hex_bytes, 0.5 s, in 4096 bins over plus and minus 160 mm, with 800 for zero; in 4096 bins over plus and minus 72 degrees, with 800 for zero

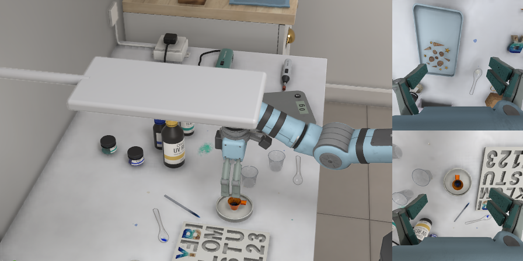R 74 1044 1118, 0 100 0, -20 0 -98, 120. L -15 1086 520, 0 100 0, -7 0 -100, 120. Camera 1156, -1 62 78, 100 2 0

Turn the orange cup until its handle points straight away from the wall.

done
